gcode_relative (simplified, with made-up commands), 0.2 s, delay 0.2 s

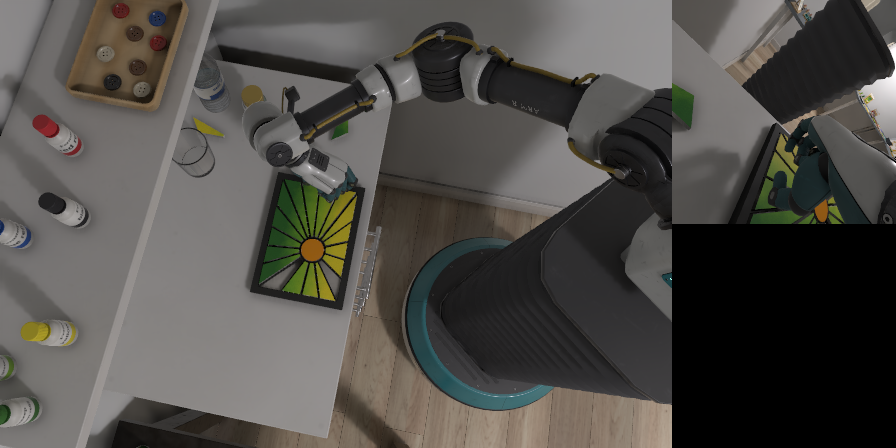R 264 -506 36, 14 16 -98, -62 79 4, 16, tips 17 25 106, 18 69 108, 6 43 72, -10 42 62, -21 39 58. Base. Camera 457 -238 1038, -15 -19 -97, -77 64 -1

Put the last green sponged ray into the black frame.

G91 G1 X-42.0 Y-33.0 Z-5.3 A-2.4 B3.1 C0.4 S16.2
M100 (middle) 0.0 -0.1 1.1
M100 (ring) 0.0 -0.2 1.0
